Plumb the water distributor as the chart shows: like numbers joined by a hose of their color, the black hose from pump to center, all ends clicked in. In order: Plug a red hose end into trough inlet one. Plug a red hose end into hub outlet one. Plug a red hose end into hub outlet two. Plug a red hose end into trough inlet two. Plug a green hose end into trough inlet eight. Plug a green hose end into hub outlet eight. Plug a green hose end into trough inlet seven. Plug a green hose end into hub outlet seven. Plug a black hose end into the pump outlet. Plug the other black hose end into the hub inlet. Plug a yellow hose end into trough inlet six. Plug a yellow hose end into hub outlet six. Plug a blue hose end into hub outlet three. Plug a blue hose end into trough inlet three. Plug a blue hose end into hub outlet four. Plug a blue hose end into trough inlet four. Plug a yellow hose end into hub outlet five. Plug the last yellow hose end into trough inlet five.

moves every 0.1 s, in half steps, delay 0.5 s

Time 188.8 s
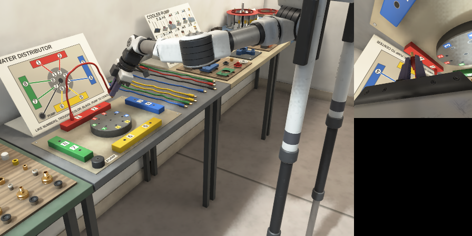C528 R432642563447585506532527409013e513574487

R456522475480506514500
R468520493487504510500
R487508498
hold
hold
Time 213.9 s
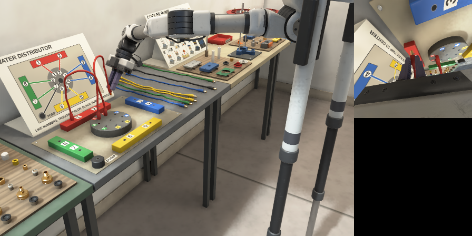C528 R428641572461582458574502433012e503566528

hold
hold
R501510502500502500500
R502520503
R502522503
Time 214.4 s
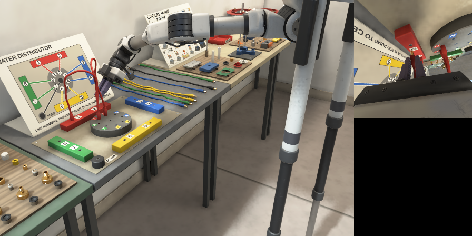C528 R419645563452572450572500431012e503570530

R501518502
R499510498
R499506498
R496504498
R495506496
R495512496
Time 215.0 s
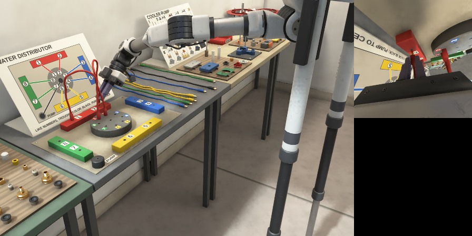C528 R420649564451572450571500430012e503572530

R499516498
R500514500
hold
hold
hold
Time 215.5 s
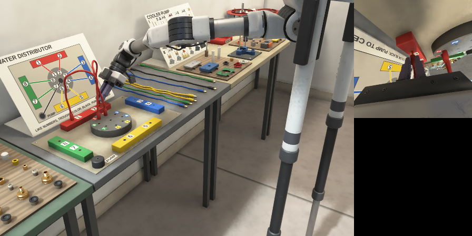C528 R420650563451572450572500430012e503573531

R499512498
R497516499e500504507
R497522499
R497524499
R497526499
R497524499
R497516499
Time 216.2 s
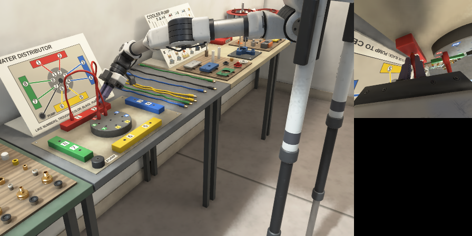C528 R420651563451571450572500430012e503574531

R497510499
R497506499
R497502499
hold
hold
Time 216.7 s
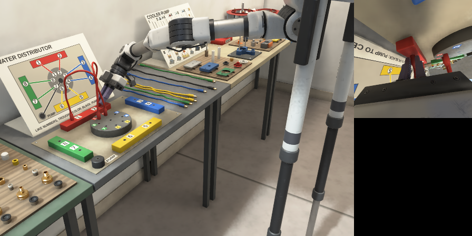C528 R420652563451571449572500430012e503575532

R496502498501500502514
hold
hold
hold
hold
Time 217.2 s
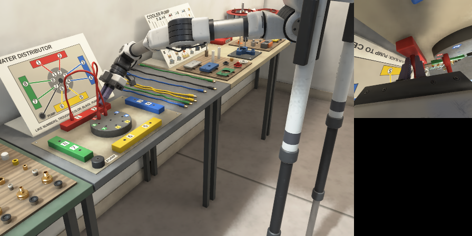C528 R420652563451571450572499430012e503574532

hold
R501500502
hold
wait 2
R526470522500502496500
R553444541501506490500
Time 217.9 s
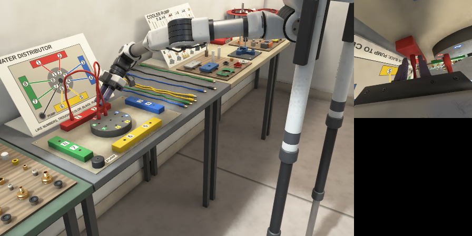C528 R419653563451571450572500430026e503575531

R569446539503512482500
R570468522503516473500e500456468
R567484512502520467500e501462469
R565490509502520467500
R564494507502520467500
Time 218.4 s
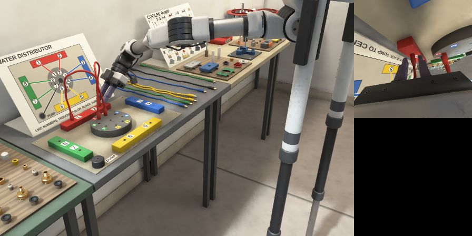C528 R423649566452572451571499429026e503573531

R562492508503520466500
R561494506503520466500
R561494506502522467500
R561496509502522467500e503494482
R558498508502520467500e502498487
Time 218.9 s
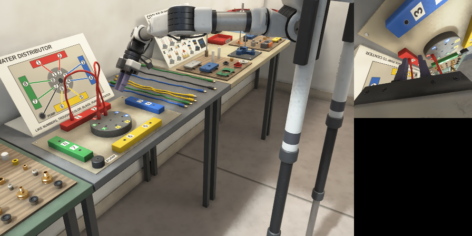C528 R440642572464584460556485419026e503563522

R556500509503520466500e500502493
R554502510503520466500
R552504510502520467500
R550504511503520468500
R549506509503520468500
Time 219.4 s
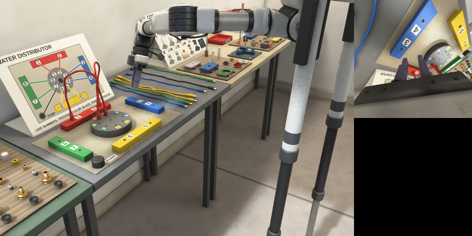C528 R456640574483593467533474409026e504561516

R547508510502520467500
R545510511502520467500
R544510512503520468500
R542512513504520467500e497518518
R540512514503520466500e499518522
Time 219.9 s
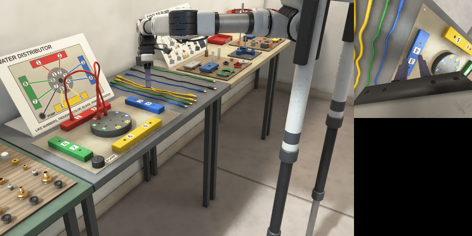C528 R470640577505596471507471404026e504563514

R539512512502520467500e497526527
R539512512503522468500e500526523
R540516509503522468500e498514529
R537512513503520468500e498506536
R537512513503520468500e499510538
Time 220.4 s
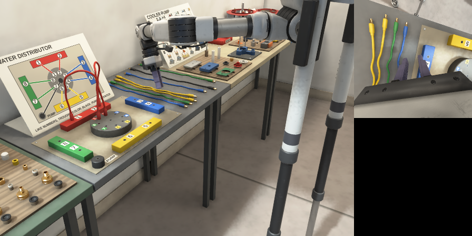C528 R482643580527592471480476405026e503569517

R538512510502520467500e499506542
R537512509502520467500e499496547
R534512511502518471500e502498543
R520506507502512483500
R508502502
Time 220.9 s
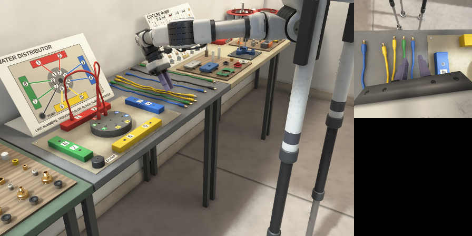C528 R492646583547582467457488411026e503573524

hold
R500500500500500500500
hold
hold
R519514489502498499496
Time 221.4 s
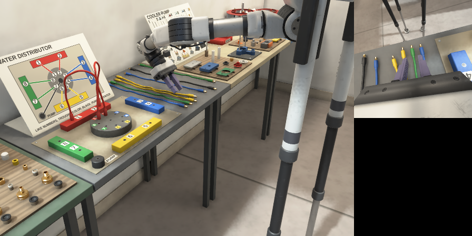C528 R500649585559570460443501418026e503574534

R537530476502496499500
R540538473502494499500
R529536481500496500506
R517532490500498500500
R509528495
R503518498e501504502
hold
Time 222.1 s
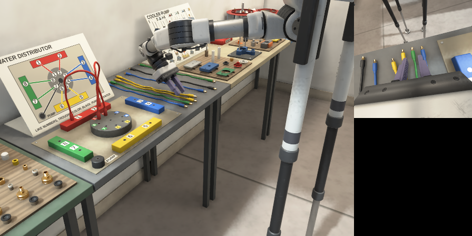C528 R503652583560570461444502417026e503576530

hold
hold
R500500500500500500478
hold
hold
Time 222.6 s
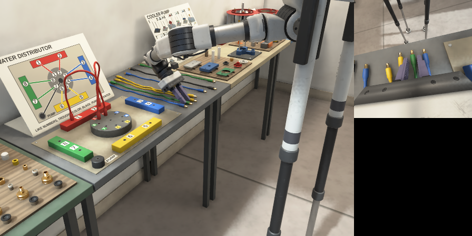C528 R508659580560570463445502416022e504580527

hold
hold
hold
hold
hold
R497456499501502506500
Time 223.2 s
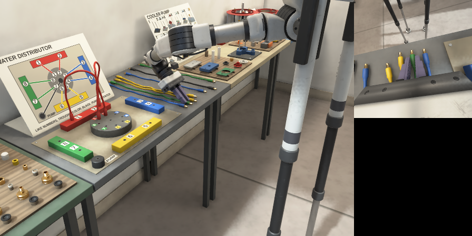C528 R508659580560570463445502416012e504579527

R495418499501504513500
R494414497501506525500e495420475
R492438498501508530500e500422484
R489450497501508534500
R488454495502508536500
R488454495500508537500
R487454498500510537500
R487454498500510537500
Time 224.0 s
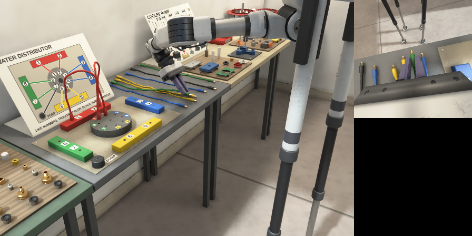C528 R507647580552576462443497418012e503569523

R487454498502510536500
R486452496502510536500
R486452496502508536500e513452490
R486452496502508536500e510468485
R485454495500508537500e511470487
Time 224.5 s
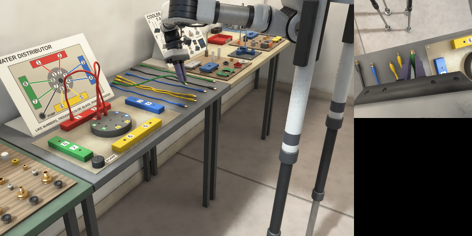C528 R504635579521589459441478422012e505551520

R482454492501508538500e511478482
R479452491503508537500e510484481
R476454486505508536500e512482477
R472456484505508536500e512484472
R465458479506506538500e510494462
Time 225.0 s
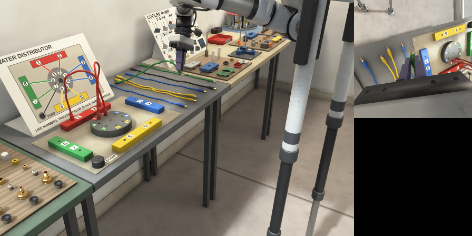C528 R501622578488591460445460427012e508538517

R456462472507504537500e515492457
R445468460511504535500e517504437
R433474448514502533500e521520419
R423490438518500527500
R416502433518498520500
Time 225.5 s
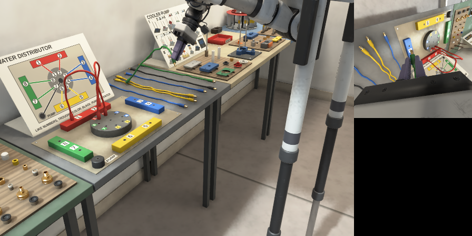C528 R495610574455582464456445429012e511533511

R414512430518496515500e538520414
R414516427520496514500e540522422
R415516429521496513500e541528426
R415516429520496511500e538534434
R414516430520496511500e536538442
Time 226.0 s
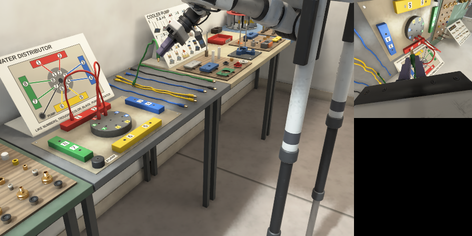C528 R479603563432568473472442423012e516536493

R414516430520496511500e535540448
R415516429520496511500e531542454
R415516429520496511500e527544462
R415518429520496511500e522546469
R416522430519496510500e515548478
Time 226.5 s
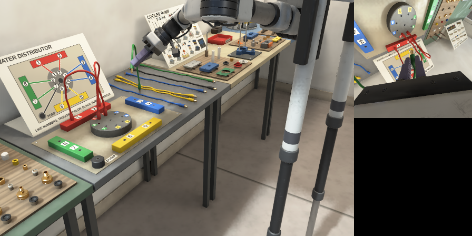C528 R457607544425563482482454413012e526543473

R417528432519496505500e506548487
R417534432521496500500e500540496
R419542436520496495500e491534505
R424552440520498491500e482528513
R427562445521500484500
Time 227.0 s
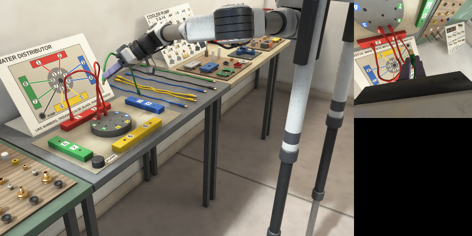C528 R434610525419558489490469405012e534554462

R432570449520500479500
R440576456519500480500
R451574466515500482500
R470574480509500488500
R488568495
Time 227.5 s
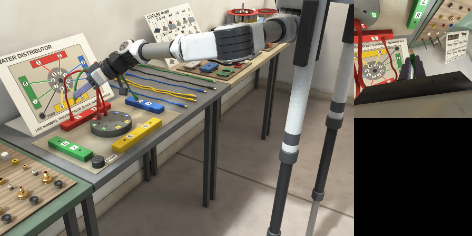C528 R413620508420559497494486401012e533563462

R498542501
R500514504
hold
hold
hold
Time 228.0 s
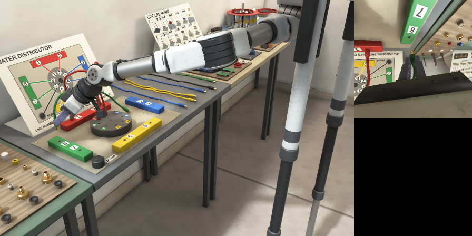C528 R399639497430571506492501400012e524572471

R500500500
hold
hold
R500508500
R500516500
R501520502
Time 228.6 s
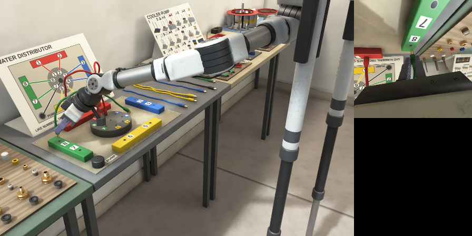C528 R399644497430571506493502400012e523575473

R503518501500498500500
R502512499
R500506500
R496502500
R497502502
R497508502
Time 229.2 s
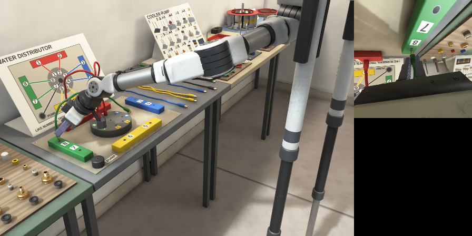C528 R399647497430571506493502400012e523577473

R498512501
R501512502
hold
hold
hold
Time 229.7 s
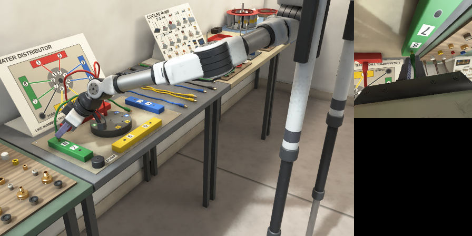C528 R399649497430571506494501400012e523578474

hold
hold
hold
R500510500
R500514500
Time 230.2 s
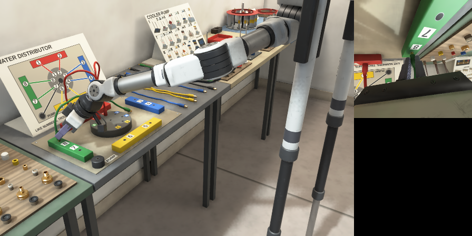C528 R399650497429571506494501400012e523579474

R500520500
R500524500
R500524500
R500524500
R500518500
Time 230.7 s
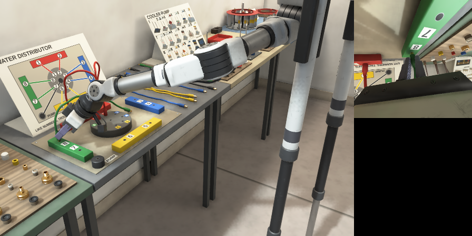C528 R399650497429571506493501400012e523579474

R498510501
R498504501
R500500500499500498500
hold
hold
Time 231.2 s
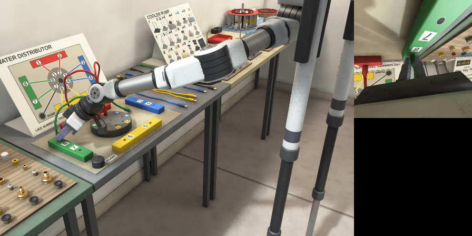C528 R399651497429570506493502400012e523581474

R498500501500500500515
R498500501500500500514
hold
hold
R500500500
hold
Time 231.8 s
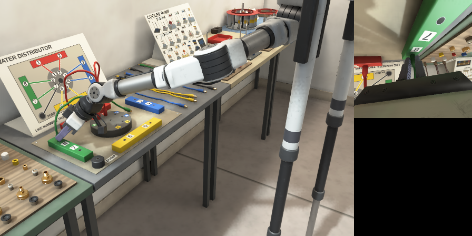C528 R399651497430571506493501400012e523580474

hold
hold
hold
R535470501501498497500e524464465
R568442507501496495500e542442441
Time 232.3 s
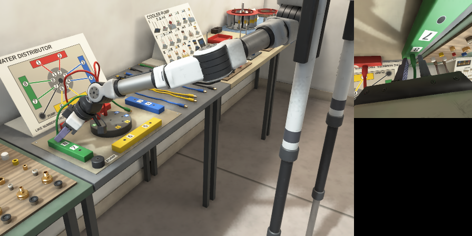C528 R398651497430571506493501400026e523580474

R586444522502488487500e537442449
R586466545504480479500e518450476
R582482559505476472500e501456495
R580484563505474469500e492460507
R581486564505474469500e486466515
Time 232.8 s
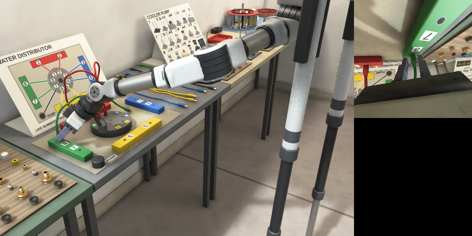C528 R401649498430571506494502400026e524578472

R579486565505474469500e483470519
R574490566505474469500e481478523
R570490566506474471500e476482527
R561494566507474473500e474490531
R551498565509472472500e472500535
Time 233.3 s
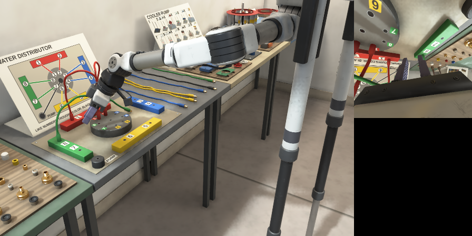C528 R423640509444583498511504401026e529565465

R541504567510472473500e469510538
R532508567511472475500e468516541
R522514566512472477500e469522543
R512516565513470479500e470524545
R506518566514470480500e471528546
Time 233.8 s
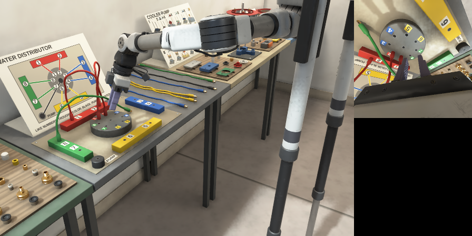C528 R441637526468594492534504406026e524559471

R500520564514470480500e476528546
R500522564514470480500
R498518561513472483500
R500512539508482491500
hold
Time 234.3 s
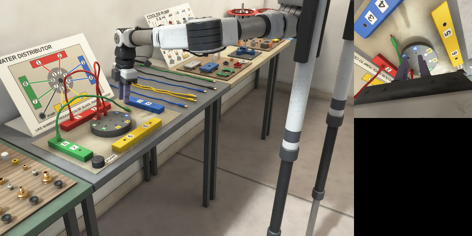C528 R449639543491600498558503419026e516564482

hold
hold
hold
R498522501502500499500
R497542499
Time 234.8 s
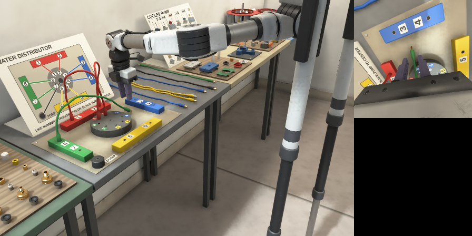C528 R449644558506599509576501435026e510571493

R497548499
R497540499499502498500
R500532500
R500526500500500500500
R500514500
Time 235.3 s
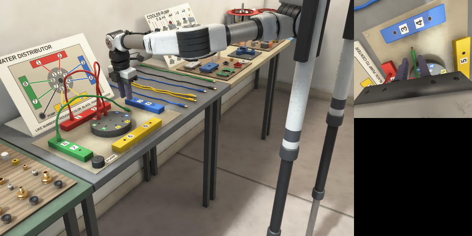C528 R448645558506599509576501436026e510572493

hold
hold
R499500498500500500474
hold
hold
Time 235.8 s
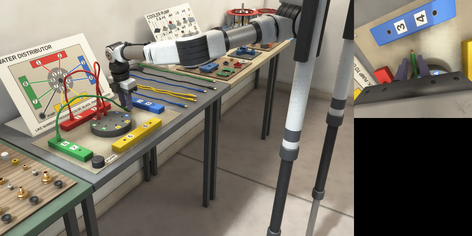C528 R448655558508599509576500435026e510578495

hold
hold
hold
hold
hold
R501464497494510510500
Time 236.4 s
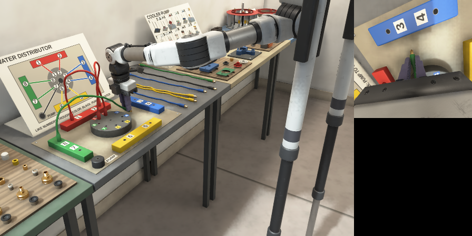C528 R448656558507599510576501435013e510578495

R500430493489518520500
R500426479487522526500
R501446465488522523500
R498462453488522523500
R499468445486522524500
R498472444487522526500
R496474445489522525500e531464454
R491478448488522523500e532466459
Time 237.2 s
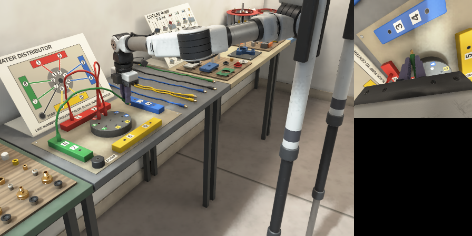C528 R448645556496600503569505428013e512571490

R487482450486522524500
R481490455486522524500
R475500457486522524500
R464508461487522526500
R457516465487522526500
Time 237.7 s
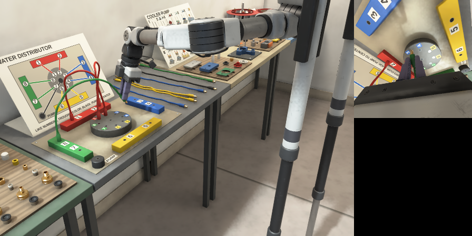C528 R447637542473596495551510415013e519562477

R454522471487522526500e509516488
R450524473489522525500e505520493
R446528482488520523500e497524502
R448530490489518520500
R467520498494512513500
